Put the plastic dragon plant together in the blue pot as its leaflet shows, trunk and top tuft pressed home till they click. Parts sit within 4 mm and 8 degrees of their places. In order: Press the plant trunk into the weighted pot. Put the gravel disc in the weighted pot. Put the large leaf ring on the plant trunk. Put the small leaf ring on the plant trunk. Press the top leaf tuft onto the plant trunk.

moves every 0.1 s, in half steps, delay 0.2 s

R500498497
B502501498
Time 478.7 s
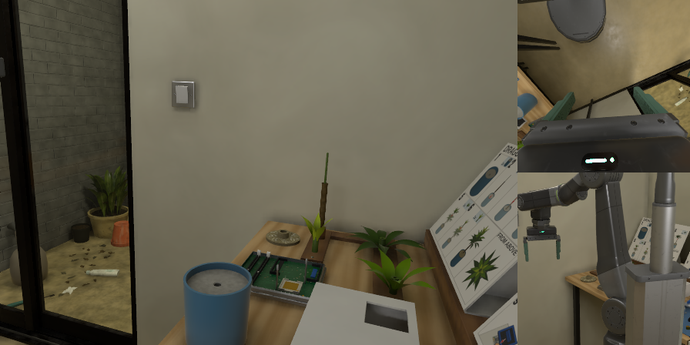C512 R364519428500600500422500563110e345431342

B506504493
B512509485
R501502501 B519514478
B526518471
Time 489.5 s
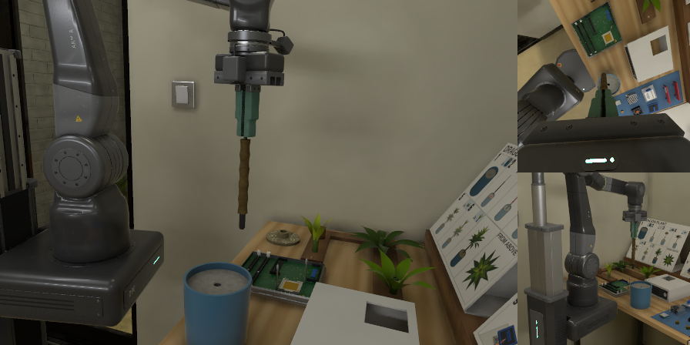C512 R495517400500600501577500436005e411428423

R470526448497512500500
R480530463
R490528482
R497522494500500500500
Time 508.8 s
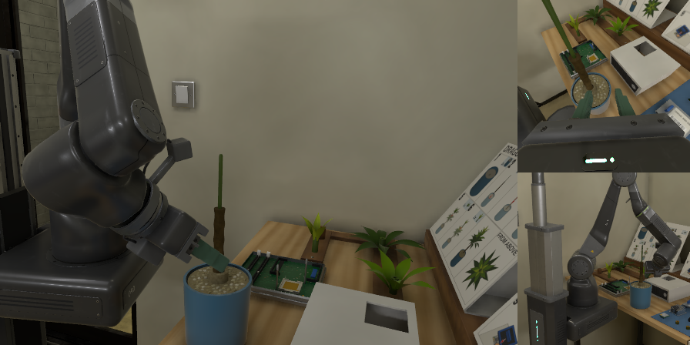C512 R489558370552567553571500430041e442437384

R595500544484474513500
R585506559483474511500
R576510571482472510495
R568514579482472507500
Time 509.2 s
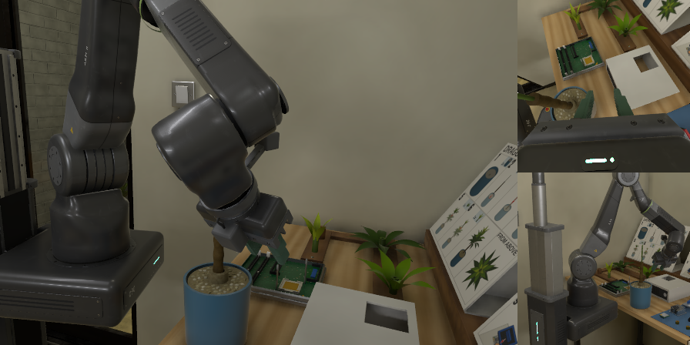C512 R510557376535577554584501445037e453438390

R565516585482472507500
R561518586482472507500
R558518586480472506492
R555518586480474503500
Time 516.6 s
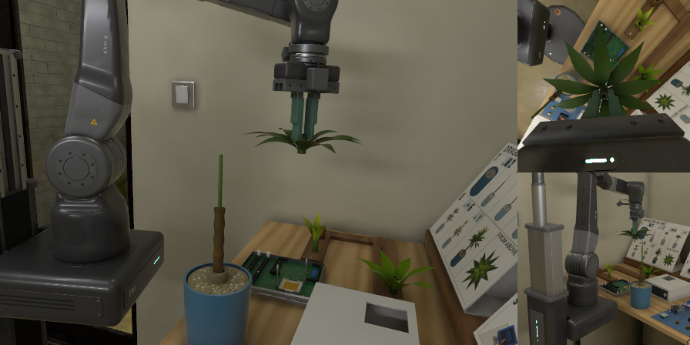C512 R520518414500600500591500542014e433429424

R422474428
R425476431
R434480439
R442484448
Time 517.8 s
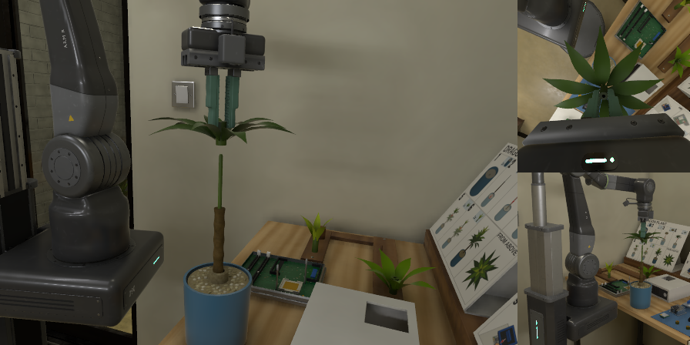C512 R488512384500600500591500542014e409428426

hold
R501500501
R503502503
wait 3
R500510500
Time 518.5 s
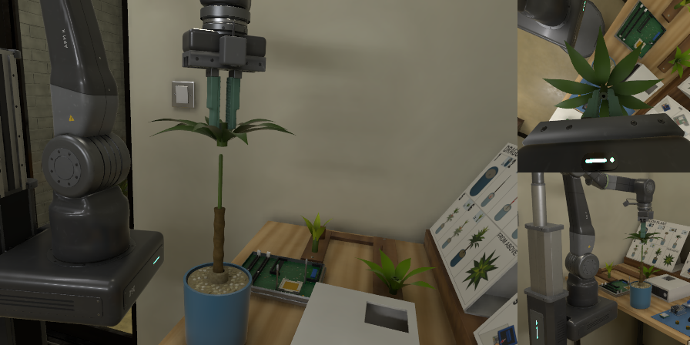C512 R488513385500600500591500542014e409428425

R499518501
R499522501
R500522500
R500528500
R500538500
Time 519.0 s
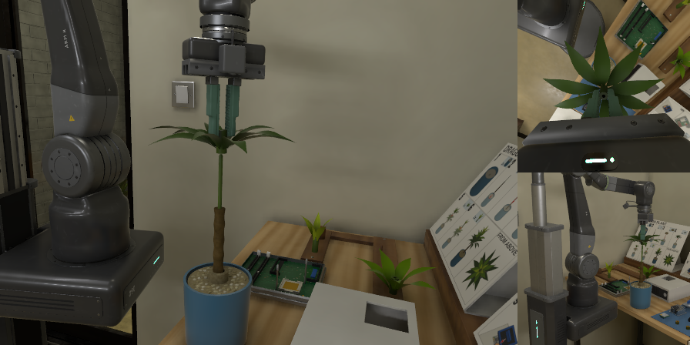C512 R488516385500600500591500542014e410428425

R500550500
R501558501
R500558500
R500552500
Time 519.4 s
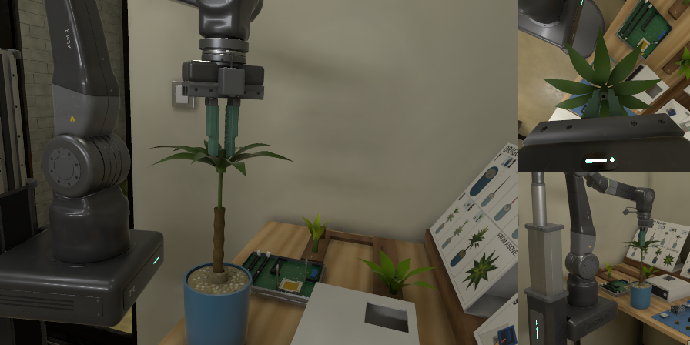C512 R488524385500600500591500542014e414428424

R501540501
R500528503500500500510
R499514501
hold
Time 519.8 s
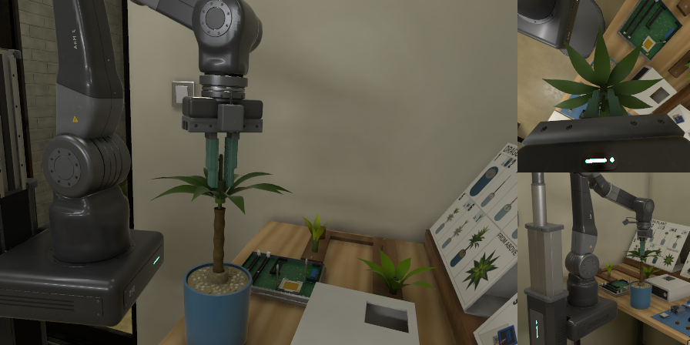C512 R488535385499600500591501542014e420428422

hold
R500500500
hold
hold
R500476500
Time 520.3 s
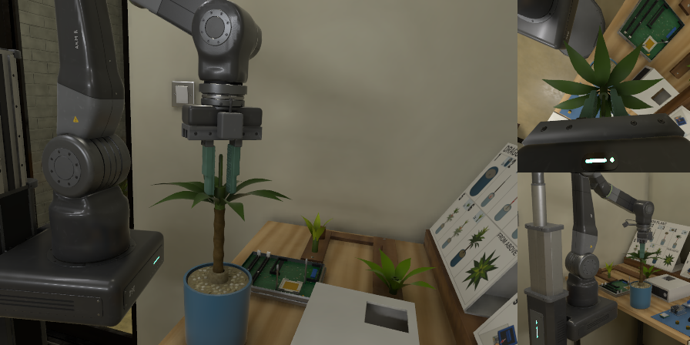C512 R488537385500600500591500542024e421428422

R500450500
R499432501
R501430501
R507440504
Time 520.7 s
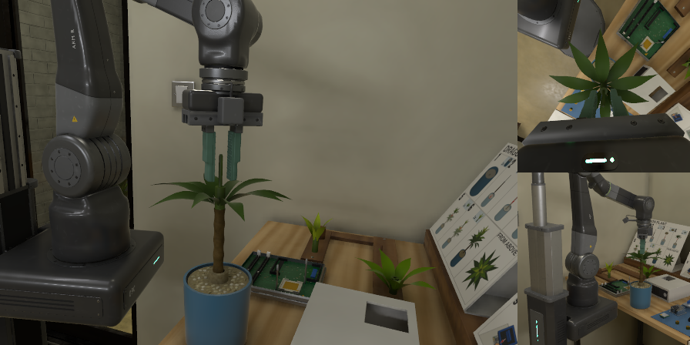C512 R488530385500600500591500542024e417428423

R518456507500498500495
R545470517500496500500
R571484528500492500500
R589500535500482500500
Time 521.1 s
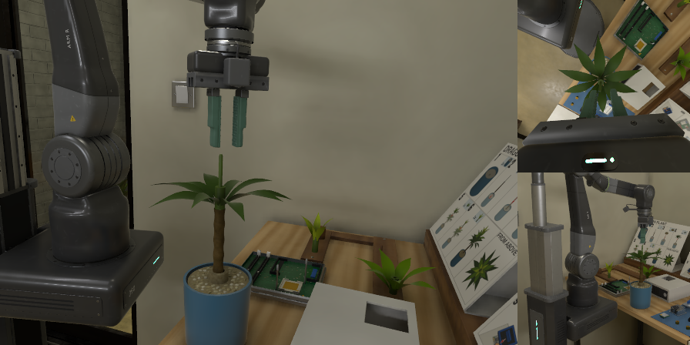C512 R491518386500600500590500543021e412428424

R595514538500472500500
R595530538501466499500
R592542538501464499500
R585552537501464499500
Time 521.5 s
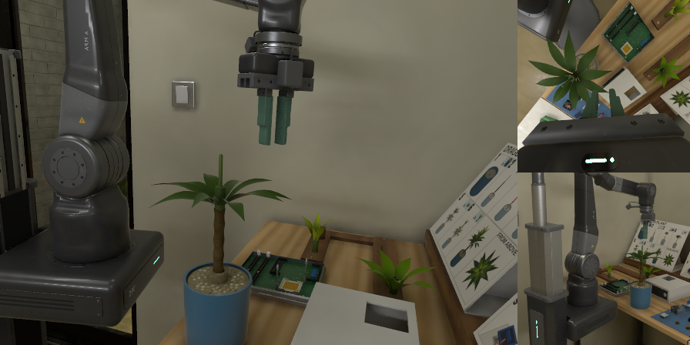C512 R510519393499600499583501556019e426428422

R581558535501464499500
R578564533501466499500
R575568533500466497500
R572572533500464497500
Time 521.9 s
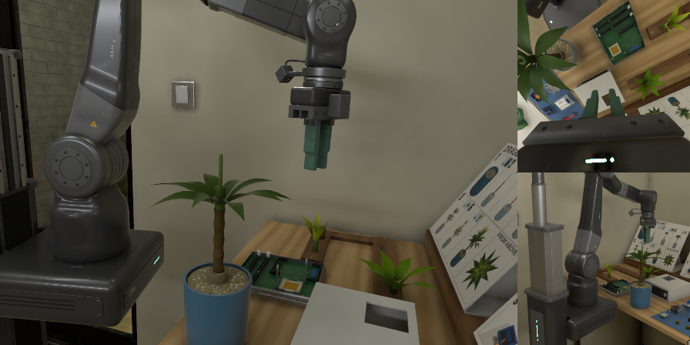C512 R528531401499600500565500576019e445431421

R571572531500464500500
R569572530500464500500
R569572530500466497500
R571572531500472497500
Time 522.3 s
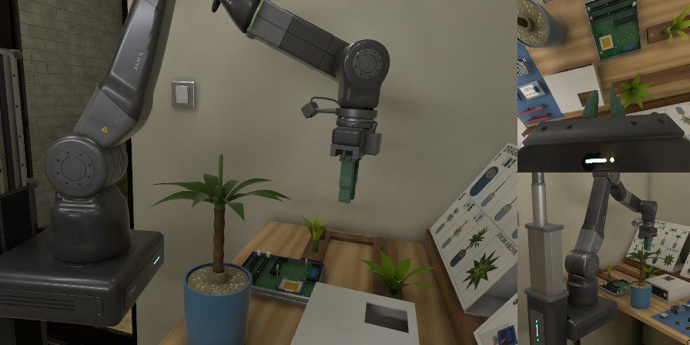C512 R545546408499600500543501590019e465438423

R571570531501482499500
R569568533501490499500
R566564533
R559556528
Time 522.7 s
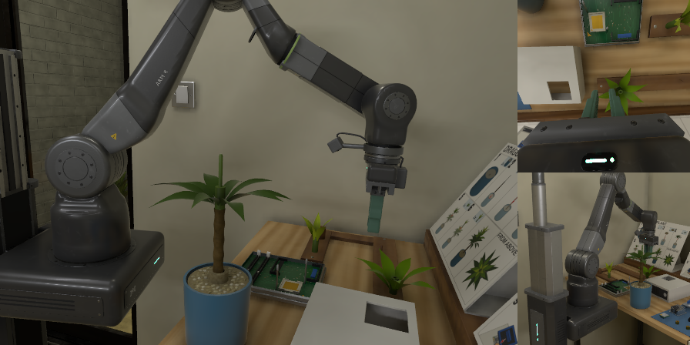C512 R560562415499600500526500597019e483449426

R549550524
R537542520
R525538514
R511530506
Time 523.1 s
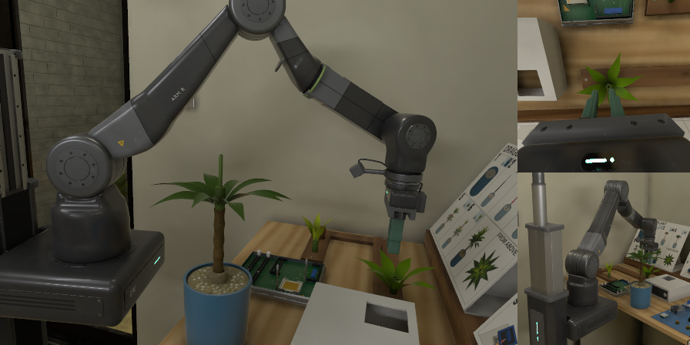C512 R573574421500600500525500597019e497461430

R501522501
R499510499
hold
hold
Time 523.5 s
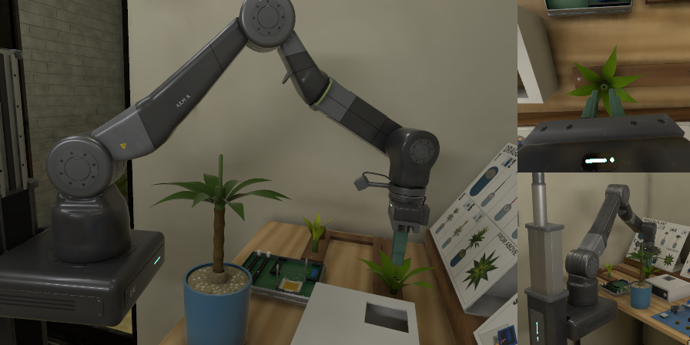C512 R575581422500600500525500597019e501466431

hold
hold
hold
R496498499
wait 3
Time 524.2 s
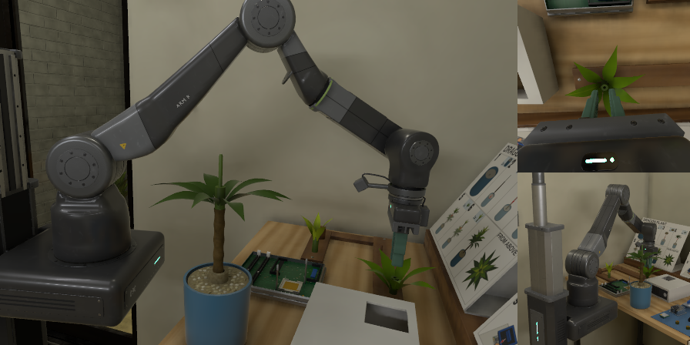C512 R575581422500600500525500597019e501466431

R499514501
R499530501
R500536500
R500532500
R497526500
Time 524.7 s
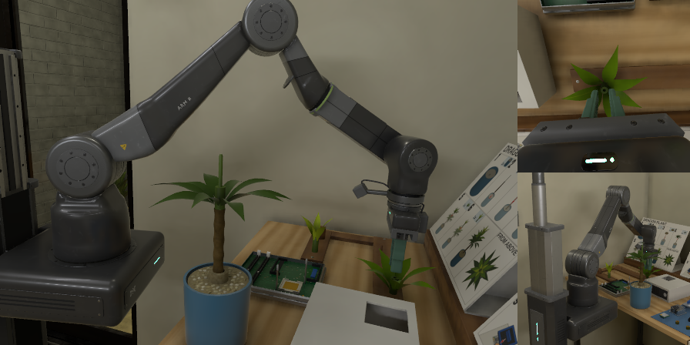C512 R575585422500600500525500597019e503468431

R497518500
hold
hold
R499504499500500500490
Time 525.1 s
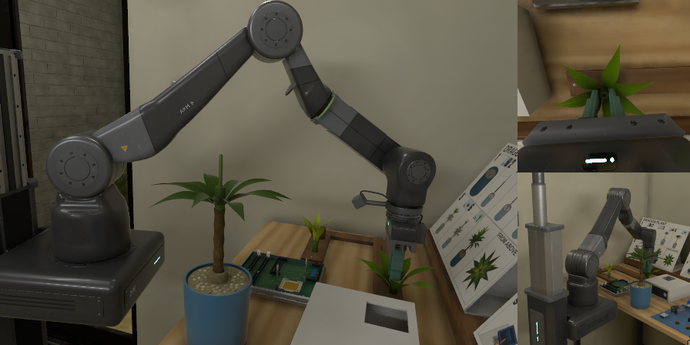C512 R575590422500600500525500597019e505471431

R499504499500500500490
R499504499500500500490
hold
R499502499500500500493
R499502499500500500493
R497502500500500500493
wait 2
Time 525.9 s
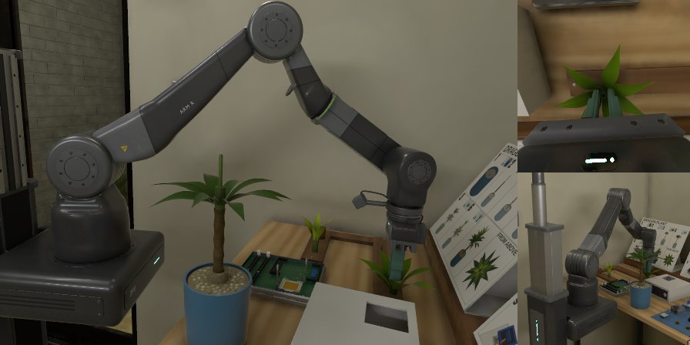C512 R575590422500600500525500597015e505471431

R499480499
R496454499
R489430494
R477420492
R463414486
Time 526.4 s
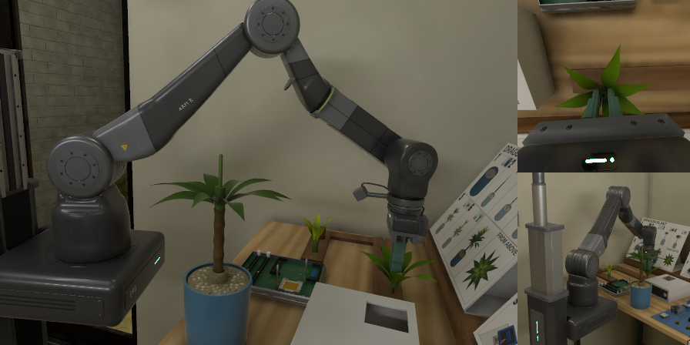C512 R575584422500600500525500597015e503469431

R451410479
R439412473
R435414472
R434418470
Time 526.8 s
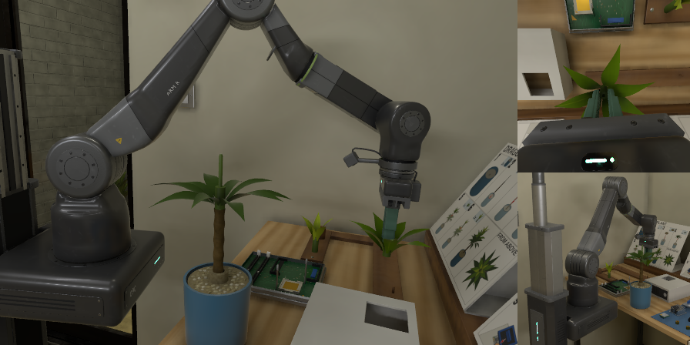C512 R567565418500600500525500597015e492456429

R431420470
R431422470
R428424470
R425426467
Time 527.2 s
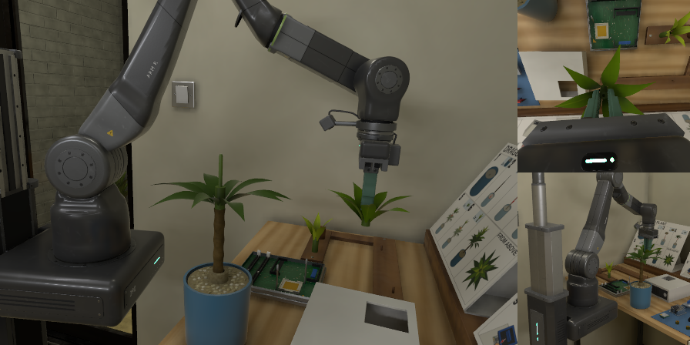C512 R552548412500600500525500597015e475443425

R424428466
R421432466
R418436466
R414440465
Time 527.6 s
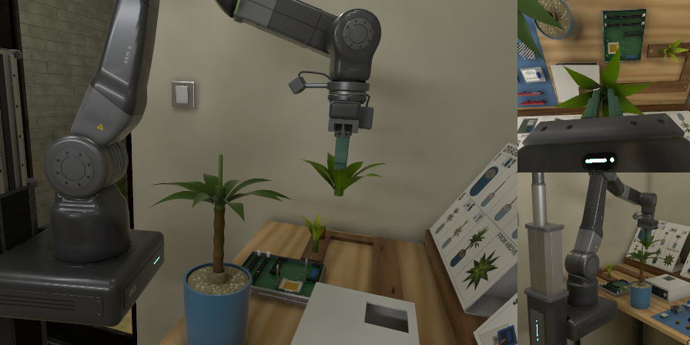C512 R536532405500600500525500597015e456434422

R412444463
R411448462
R411450462
R412454463
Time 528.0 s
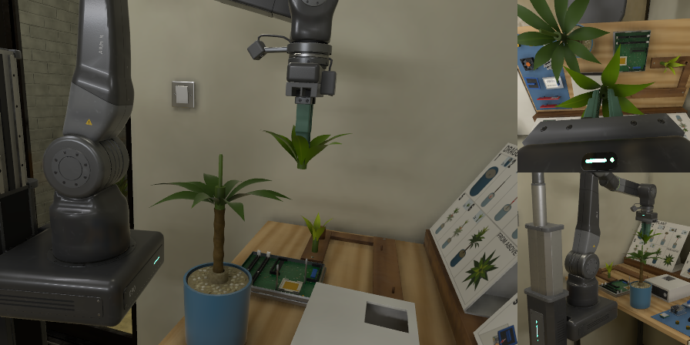C512 R517519397500600500525499597015e436429421

R414460465
R421468469
R432474472
R445488476
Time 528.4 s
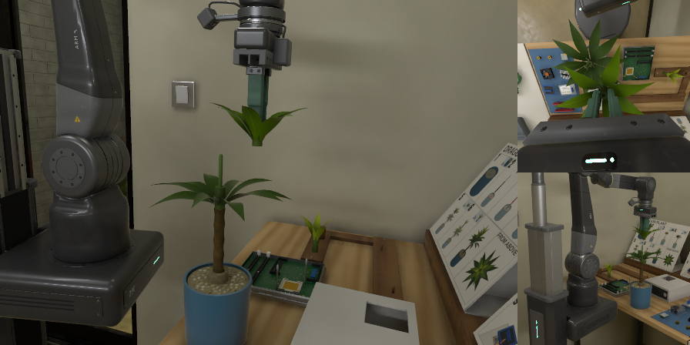C512 R498510389500600500525499597015e418428423

R458502483
R477514492
R493518496
R500514500
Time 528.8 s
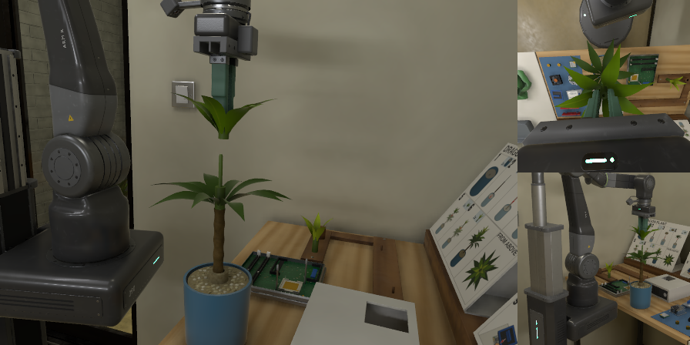C512 R487508385500600500525500597015e408428426

hold
hold
hold
hold
hold
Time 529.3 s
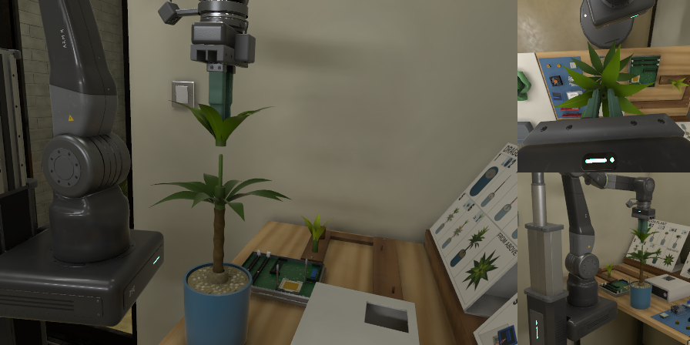C512 R487511385500600500525500597015e408428426

R503500500
hold
R501500501
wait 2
R500510500
R500518500
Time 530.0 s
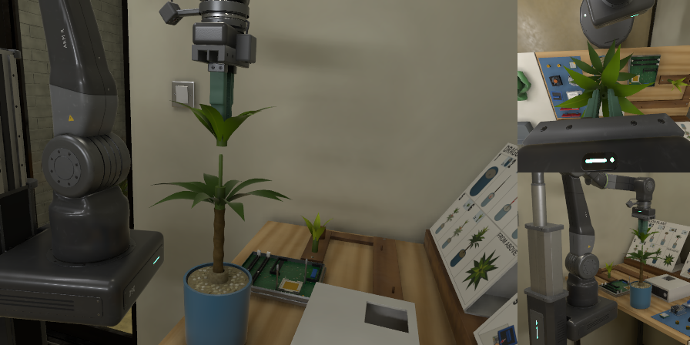C512 R487511385500600500525500597015e408428426

R500522500
R500522500
R499524501
R499530501
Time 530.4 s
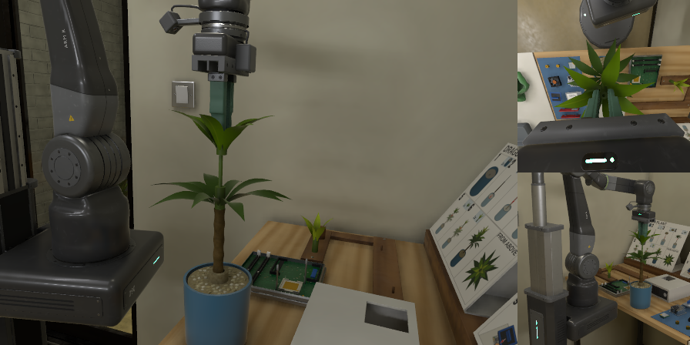C512 R487515385500600500525500597015e409428425

R500538500
R500540500
R500534500
R500524500499500499510
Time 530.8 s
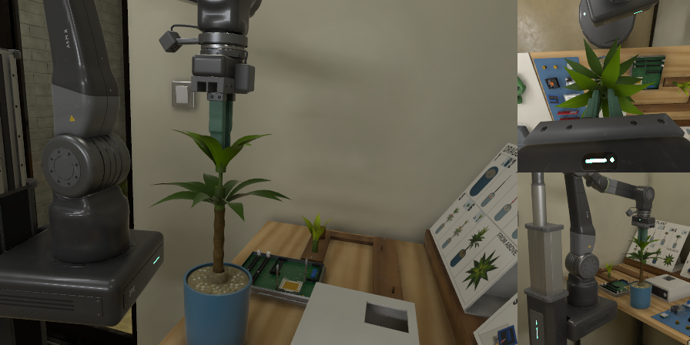C512 R487522385500600500525500597015e412428425

R500512500499500499503
hold
hold
hold
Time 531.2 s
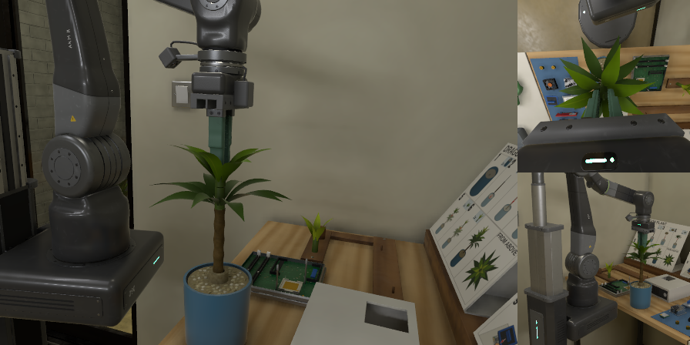C512 R487526385500600500525500597017e414428424

R499500501
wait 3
R501476501
R501452501
R504436504500502500500
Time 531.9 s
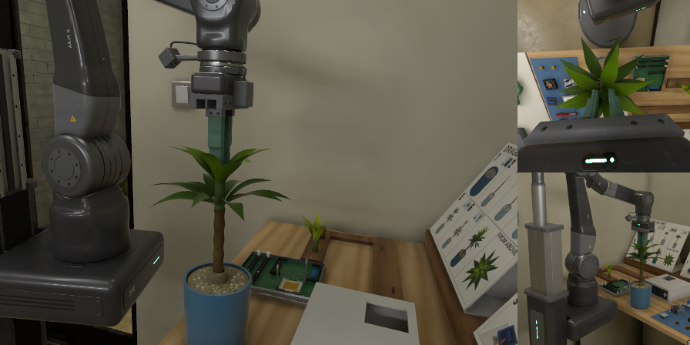C512 R487526385500600500525500597018e414428424

R510434513501504501500
R525442537503510506500
R545454559504518513503
R555474572506524517500
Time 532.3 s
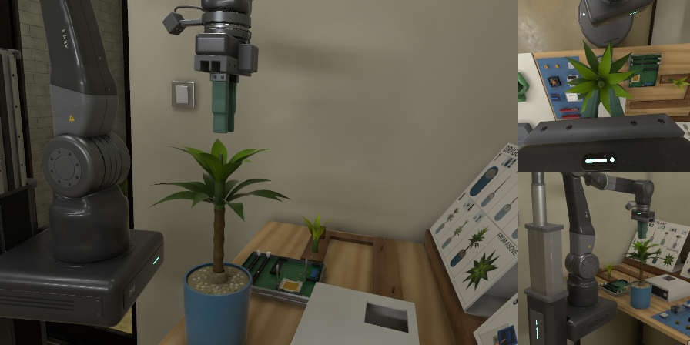C512 R489512387500600500527500596018e409428425

R557492574507528518505
R555512572510530518500
R554526571513530518500
R552540566513532518500
